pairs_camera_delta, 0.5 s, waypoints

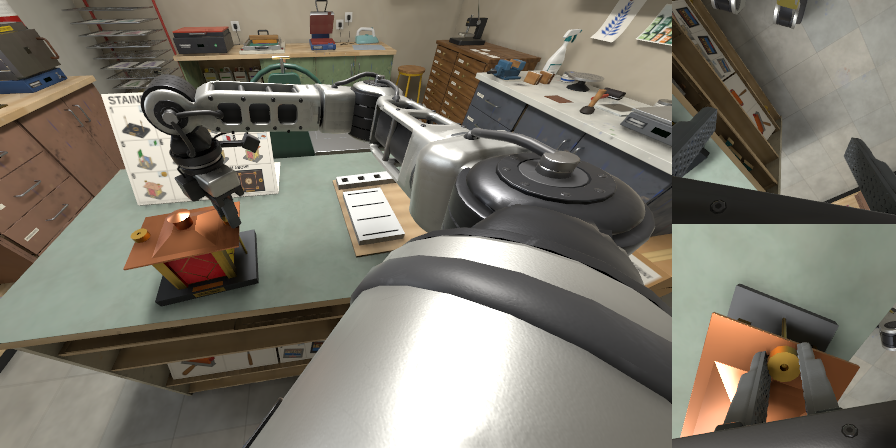R -213 -14 449, 0 68 73, 77 46 -44, 24. L -247 169 63, 0 68 73, -60 58 -55, 110. Base. Head -53 47. Camera 461, 0 -69 -73

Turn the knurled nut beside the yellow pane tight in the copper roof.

R: position x=+0 y=+0 z=-1 rotation rx=+0.0 ry=+4.6 rz=+4.9 grip=+11 | L: position x=+0 y=+0 z=+1 | base forward=+0 left=+0 turn_left=+0.0 | head pan=+0.1 tilt=+0.0
